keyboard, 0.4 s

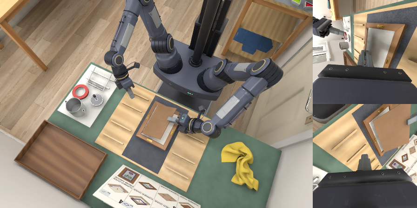R -128 998 448, 29 86 -43, 47 -52 -71, 0. L 69 1000 320, -73 57 38, 51 82 -26, 2. Base. Camera 1113, 0 93 37, 100 0 0

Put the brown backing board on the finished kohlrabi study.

L> a3 f8 w1 x2
